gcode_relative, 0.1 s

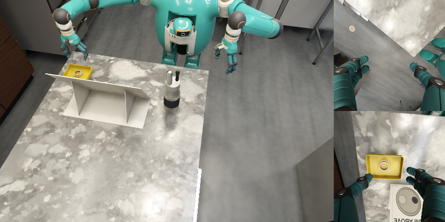R 494 -502 1048, 2 0 -100, -17 98 0, 75, tips 0 -46 145, 12 45 146, -12 46 146. L 437 270 1131, 1 -1 -100, -78 -62 0, 92, tips 0 55 145, 12 -54 147, -12 -54 147. Base. Camera 1305 176 1912, -55 -11 -82, -23 97 2

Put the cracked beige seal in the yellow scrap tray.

T1 G91 G1 X-1.6 Y1.9 Z5.0 A0.0 B0.0 C0.0 S75.0
T2 G91 G1 X0.0 Y0.0 Z0.0 A0.0 B0.0 C0.0 S91.9
